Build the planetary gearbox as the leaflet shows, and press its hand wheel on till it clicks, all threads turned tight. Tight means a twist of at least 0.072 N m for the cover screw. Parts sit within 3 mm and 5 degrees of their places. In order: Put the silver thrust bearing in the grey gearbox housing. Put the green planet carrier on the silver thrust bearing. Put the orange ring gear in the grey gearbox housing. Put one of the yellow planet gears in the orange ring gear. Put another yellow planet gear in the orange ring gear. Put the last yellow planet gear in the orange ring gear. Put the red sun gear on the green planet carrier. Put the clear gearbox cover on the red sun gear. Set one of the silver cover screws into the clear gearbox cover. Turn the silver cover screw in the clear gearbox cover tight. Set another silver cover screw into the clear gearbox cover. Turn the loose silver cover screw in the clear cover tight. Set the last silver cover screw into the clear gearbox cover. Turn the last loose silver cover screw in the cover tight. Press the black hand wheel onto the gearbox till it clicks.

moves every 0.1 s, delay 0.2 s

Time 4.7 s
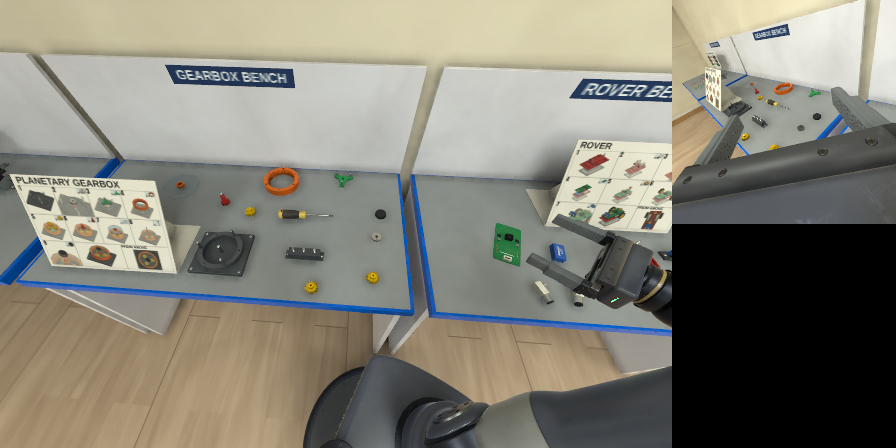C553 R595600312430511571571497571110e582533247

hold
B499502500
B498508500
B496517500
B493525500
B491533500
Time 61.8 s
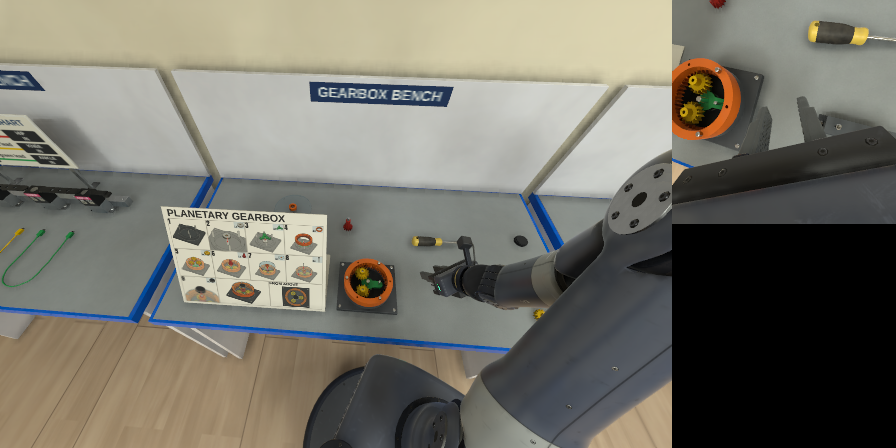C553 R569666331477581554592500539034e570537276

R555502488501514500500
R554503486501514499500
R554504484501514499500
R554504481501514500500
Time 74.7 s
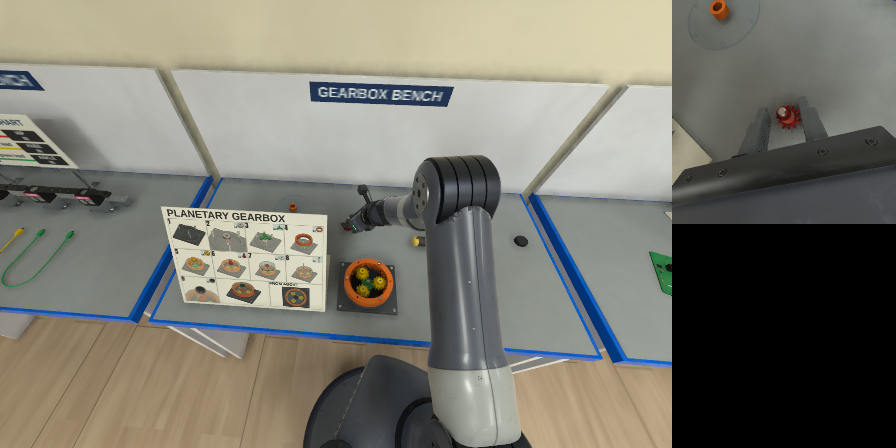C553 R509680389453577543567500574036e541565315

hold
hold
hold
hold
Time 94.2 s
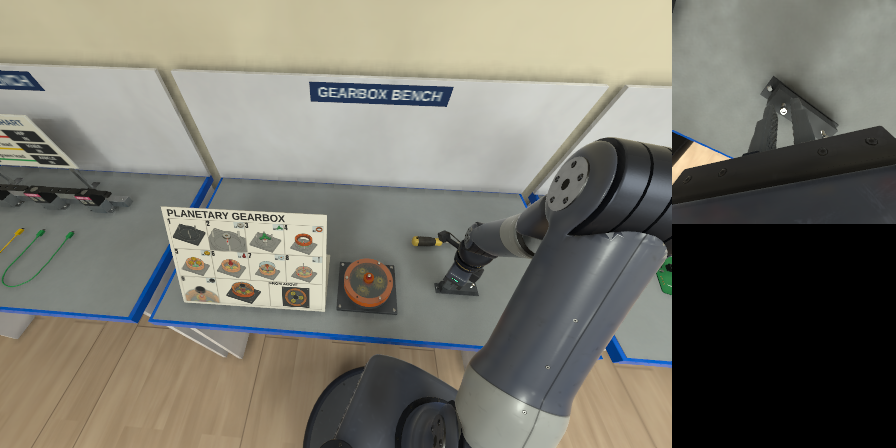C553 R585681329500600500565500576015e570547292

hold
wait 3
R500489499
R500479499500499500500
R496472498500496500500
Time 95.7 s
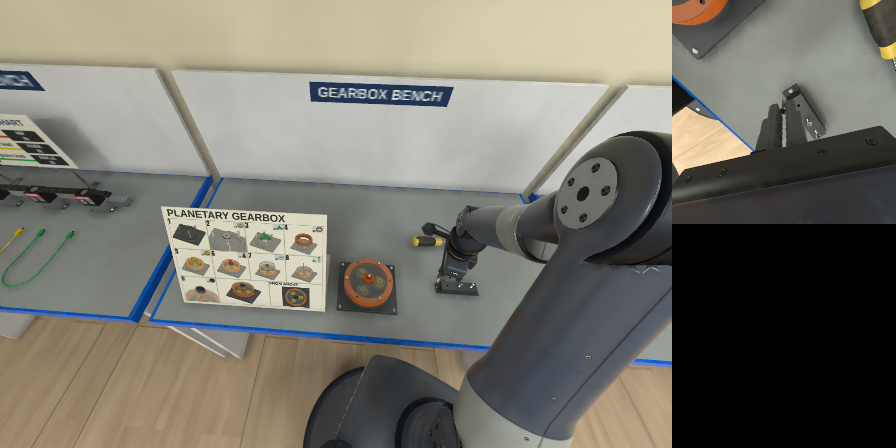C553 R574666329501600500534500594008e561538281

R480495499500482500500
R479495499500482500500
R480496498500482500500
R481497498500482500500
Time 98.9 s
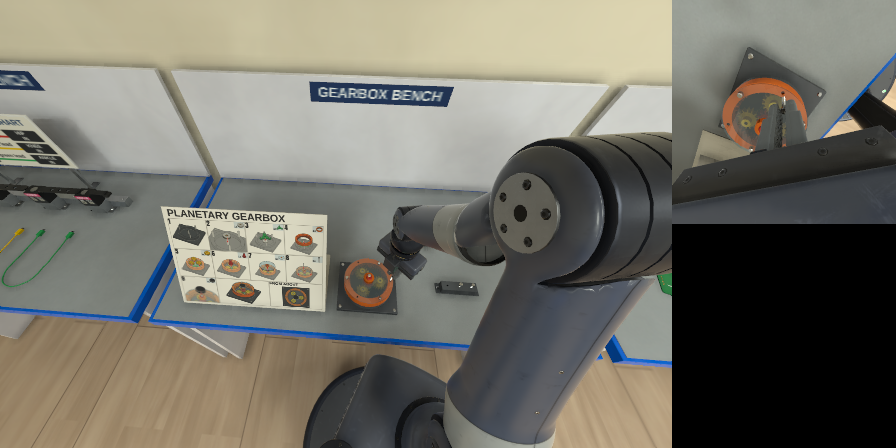C553 R541664328500600500573500432008e545536279

R501500499501473500500
R501500499501486500500
hold
hold
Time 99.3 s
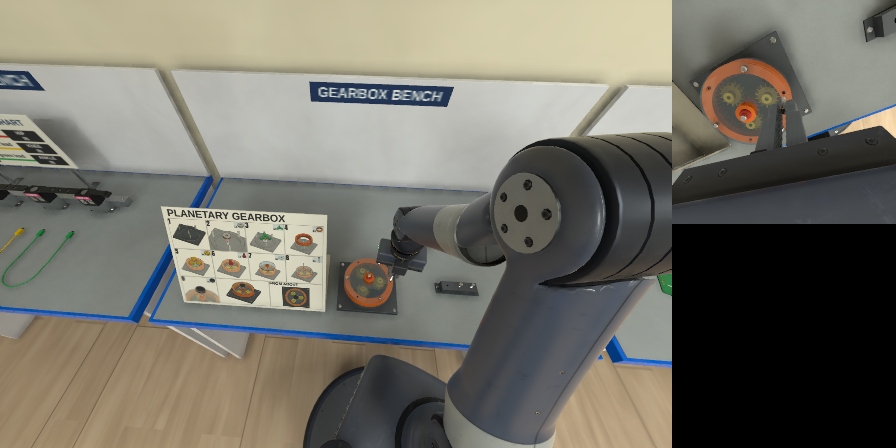C553 R541664328500600500598500478008e546536279

hold
hold
R501499500
hold
R501499499
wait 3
R501501500
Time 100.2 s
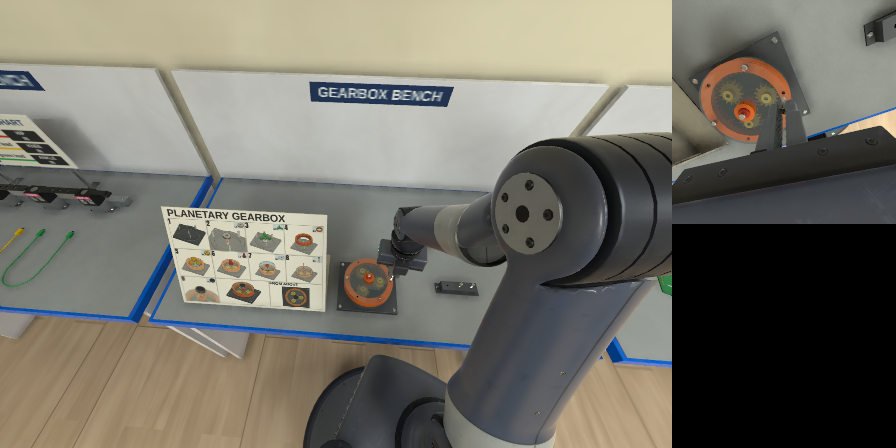C553 R541664328500600500598500479008e546536279

R501503501
R501504501
R501504500
R501504500
R501505500
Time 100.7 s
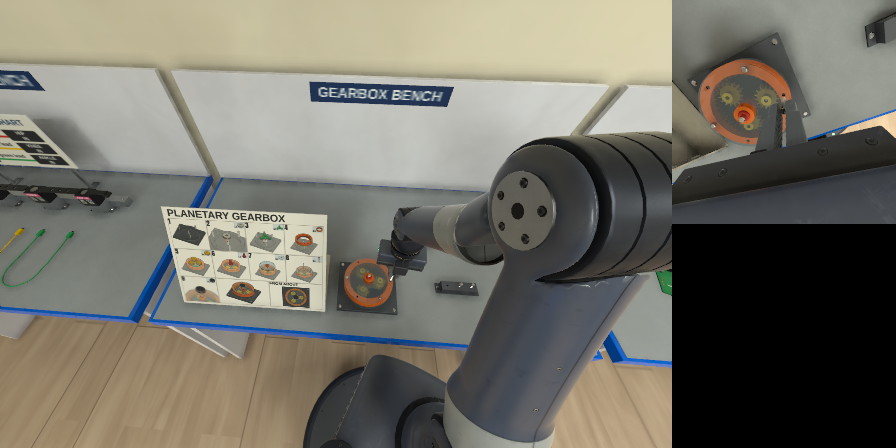C553 R541665329500600500598500479008e546537281

R500505499
R500505499
R500505499
R501505499
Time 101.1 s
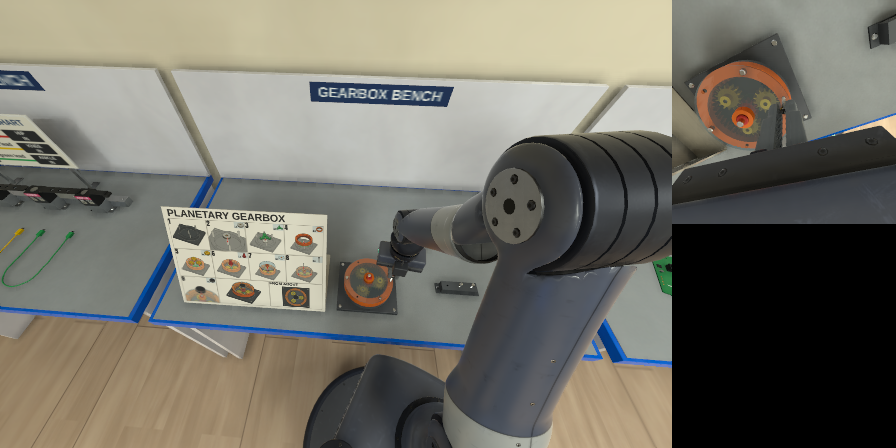C553 R541667329500600500598500479008e545538282

R501505499
R501505499
R500505499
R500505499
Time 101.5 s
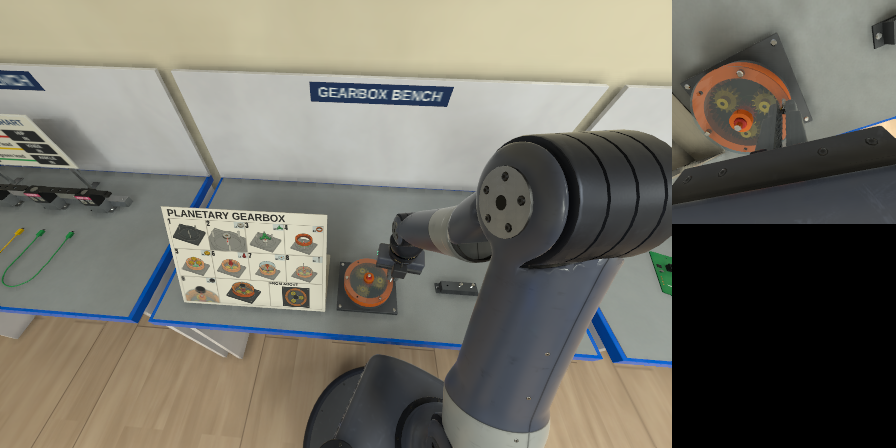C553 R542670329500600500598500479008e545539284

R501505500
R501505500
R501505499
R500505499
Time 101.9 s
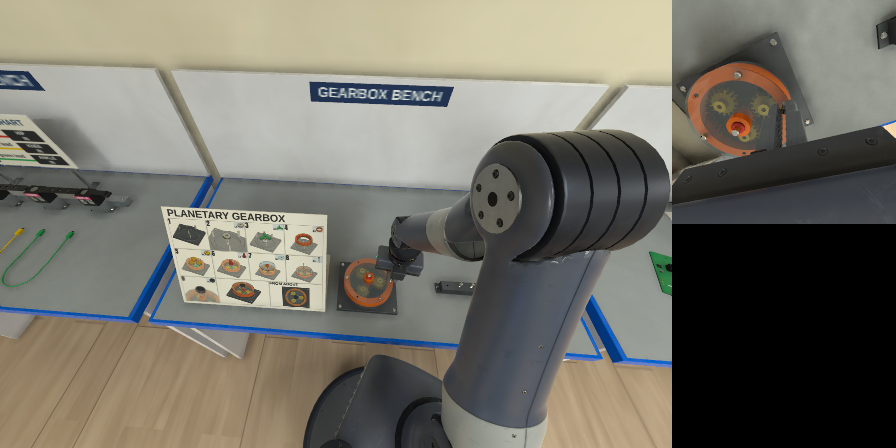C553 R541672329500600500598500479008e545540287

R500503499
R501499499
hold
hold
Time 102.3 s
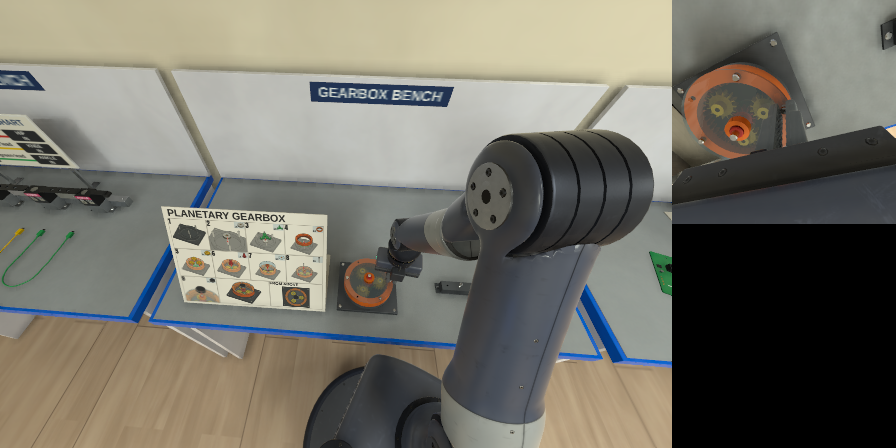C553 R541674329500600500598500479008e545541288

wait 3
R502500499
R502500499500504500500
R502500499500523500500
R501500499500544500500
R501500499499554500500
R501500499500555501500
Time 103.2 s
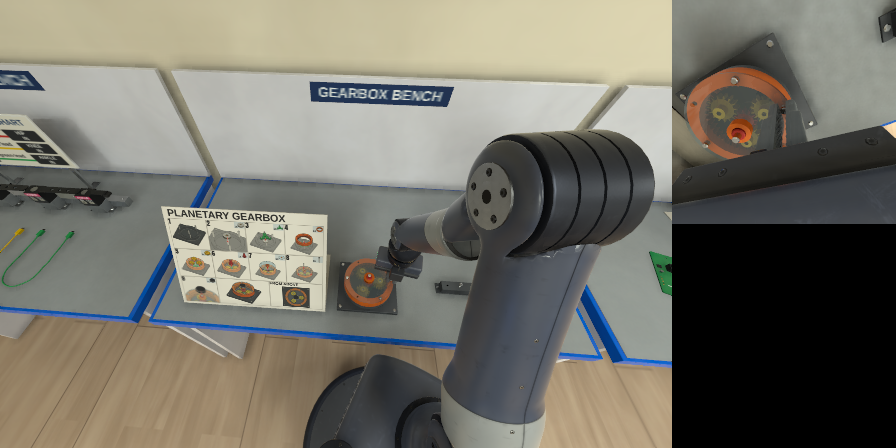C553 R541674329500600500594500466008e545541288

R501500499500556501500
R501500499500556501500
R501500500500556500500
R501500500500555500500
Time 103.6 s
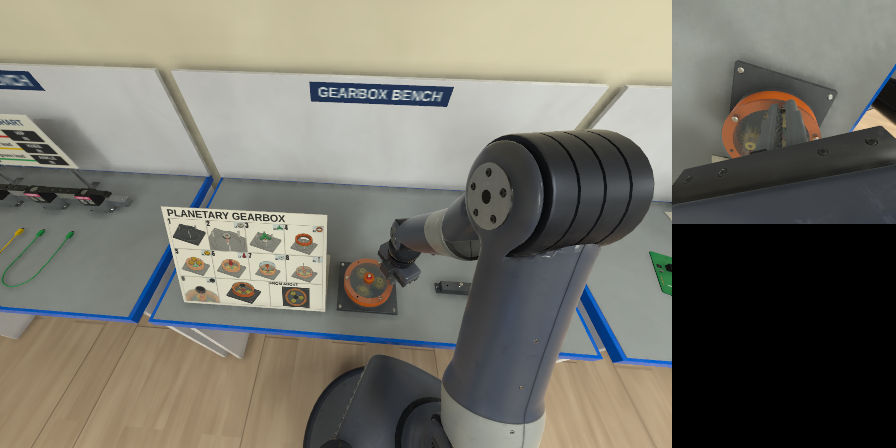C553 R541674329500600500539500408008e545541288

R501500500500555501500
R501500500500555501500
R501500500500555501500
R501500500500555500500
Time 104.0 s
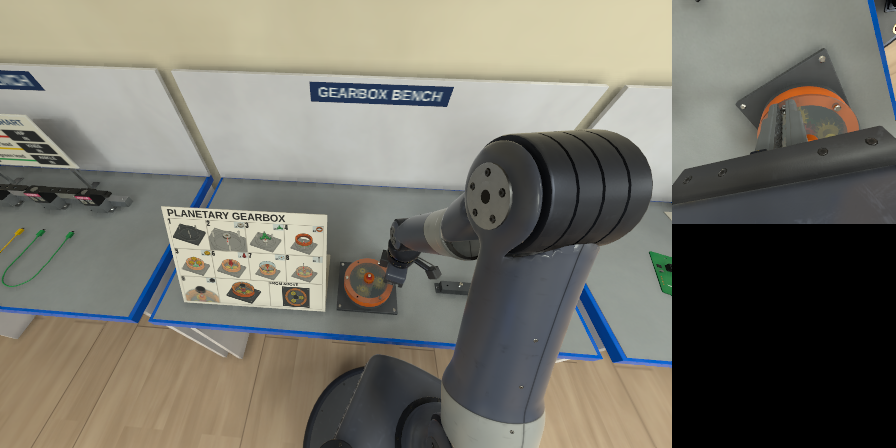C553 R541674329500600500457500410008e545541288

R501500500500555500500
R501500500500556501500
R501500500501556501500
R502500500501556500500
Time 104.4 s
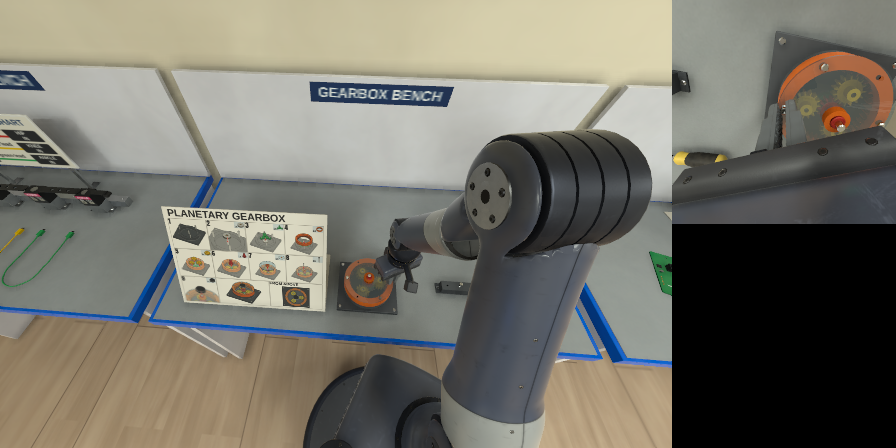C553 R541674329500600500404500471008e545541288

R502500500500555500500
R502500500500555501500
R502500500500555500500
R502500500500555500500
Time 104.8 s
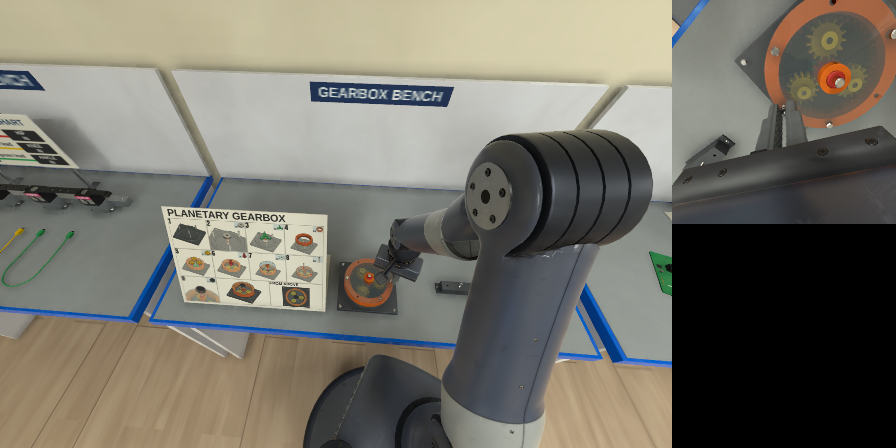C553 R541674329500600500415500552008e545541288

R502500500500555500500
R502501500500556500500
R502501500500556500500
R502501500500556500500
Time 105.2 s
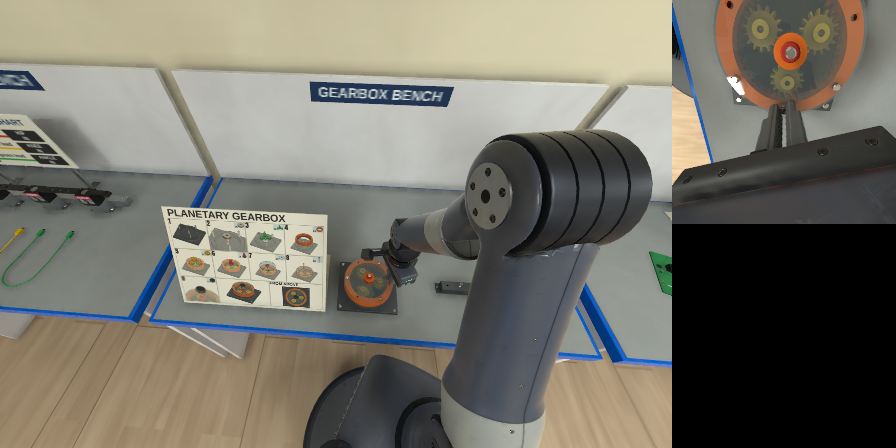C553 R541674329500600500481500598008e545541288

R502501500500556500500
R502501500500555500500
R502501499500548500500
R502501499500539500510
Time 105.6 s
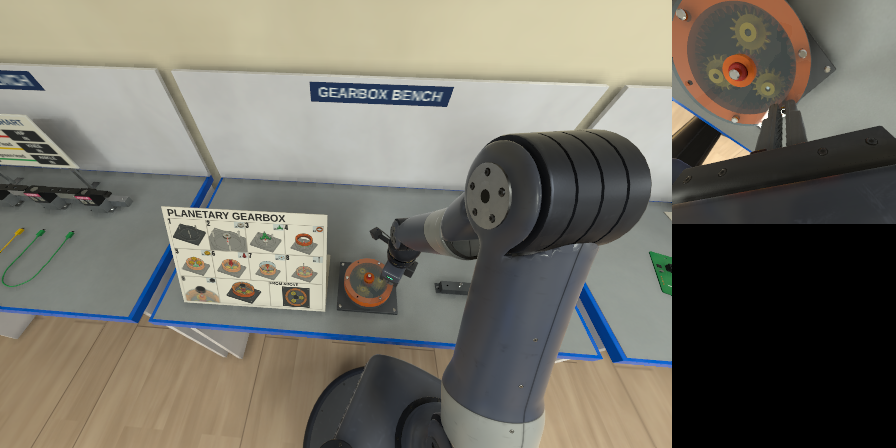C553 R541674329500600500561500579008e545541288

R502501499500522500507
R502500499500507500500
hold
R500500500500496500500
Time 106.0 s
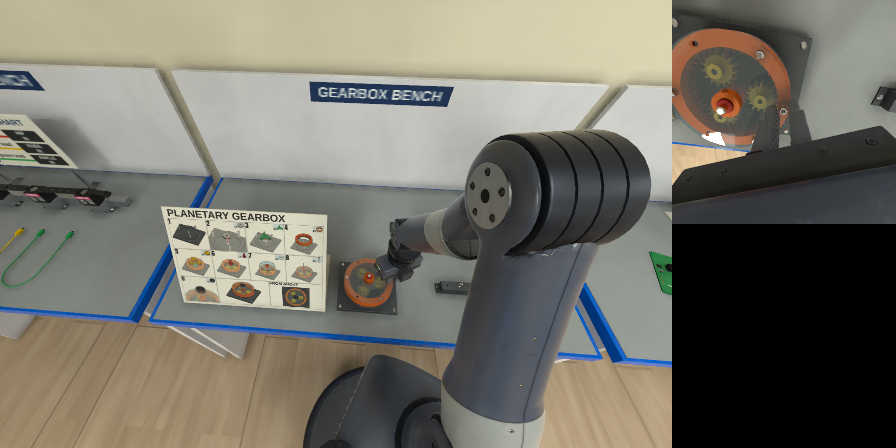C553 R542675329500600500594500535015e545541289

R500500500500477499500
R500499499500456499500
R501499499500446500500
R501499499500445500500
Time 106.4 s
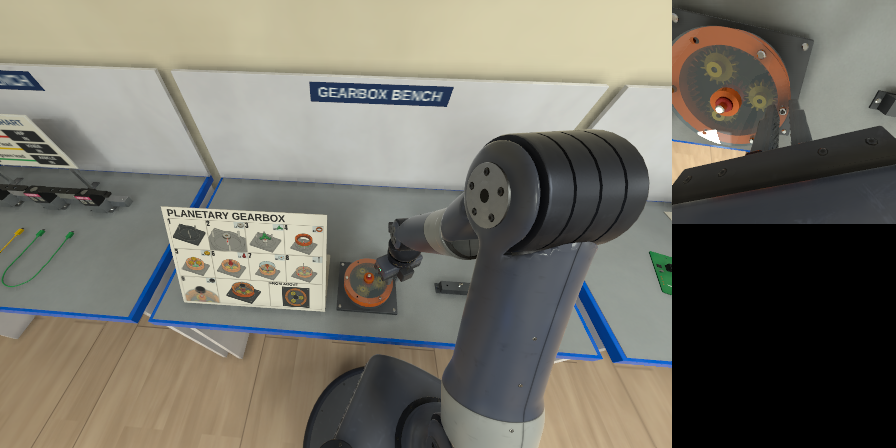C553 R542675329500600500588500547015e545541289

R501499499501444500500
R500499499500444500500
R500499499500444500500
R500500500500445500500
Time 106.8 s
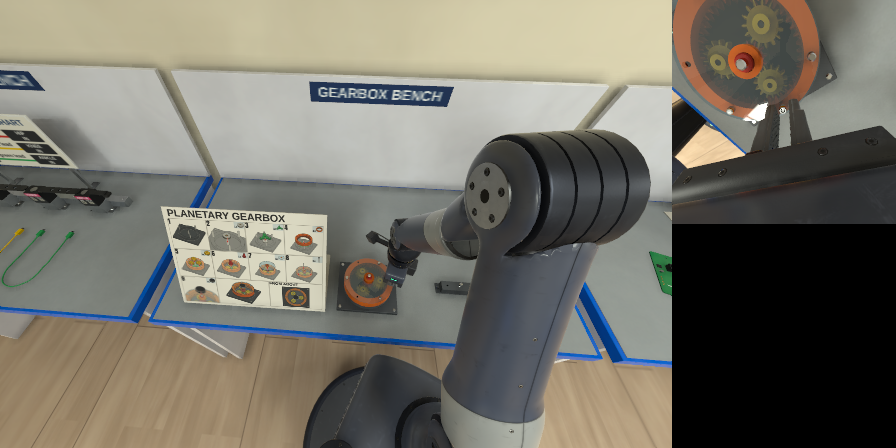C553 R542674329500600500526500597015e545541288

R501499500500444499500
R501499499500445499500
R500499499500444500500
R501499499500444500500
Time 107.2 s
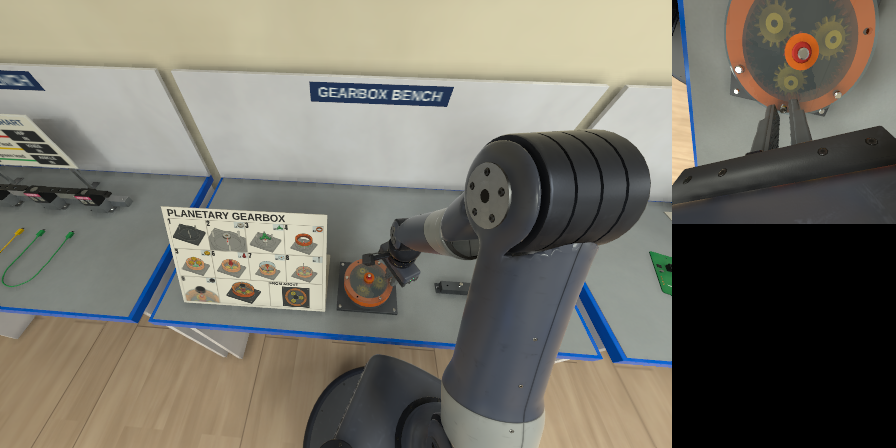C553 R542674329500600500445500584015e545541288

R501499499500445500500
R501500499500445500500
R500500499500445499500
R500499499500445499500
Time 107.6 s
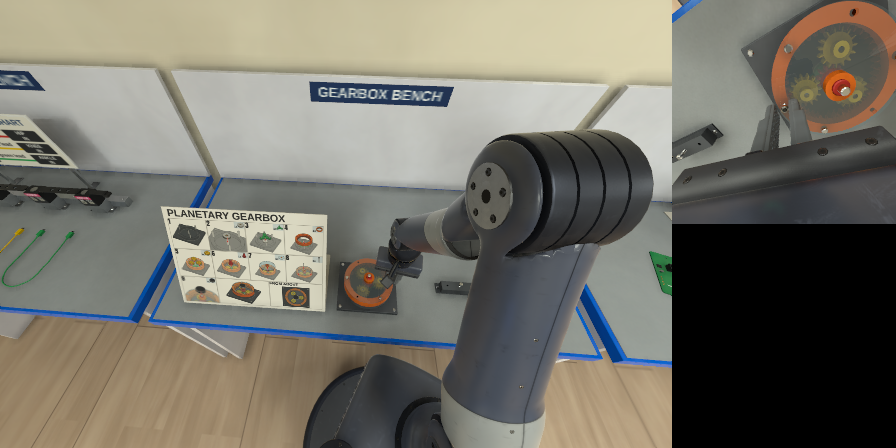C553 R542674329500600500401500515015e545541288

R500499499500445500500
R501499500500445500500
R501499500500445500500
R501499499500445500500
